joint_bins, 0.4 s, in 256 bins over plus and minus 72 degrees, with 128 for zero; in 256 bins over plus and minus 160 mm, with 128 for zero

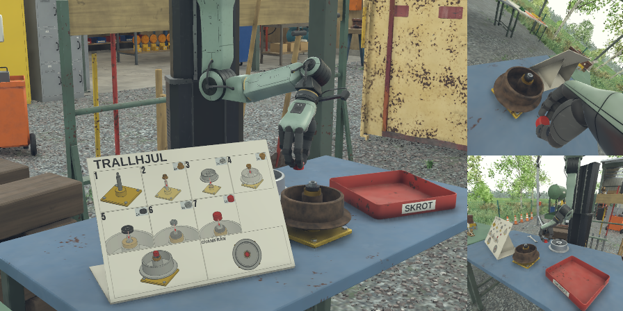R joints -40 -6 113 -39 -102 79, 433 131 150, 2 0 -100, 65 -76 1, 19, tips 20 38 148, 31 75 149, 7 78 150, -13 52 68. Torso joints 827. Base. Camera 2029 -529 614, -93 27 -25, 28 96 0

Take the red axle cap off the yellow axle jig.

122 131 101 132 128 169 8 128 128 128 128 128 128 128 128 128 128 128 128 128 128 128 128
